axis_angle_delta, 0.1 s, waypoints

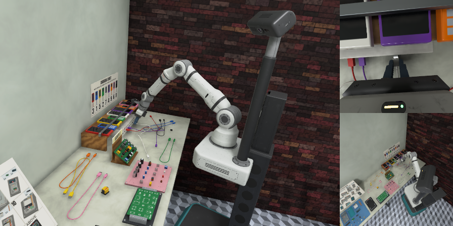R 734 -68 831, 32 11 -94, 32 -95 0, 15. Base. Camera -156 1207 1549, 40 -84 -37, -87 -47 12

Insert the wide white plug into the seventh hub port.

position: 0.6 0.3 0.0; rotation: -0.88 0.10 -0.47 0.6; gripper: 0.0
base: 0.0 0.0 0.0
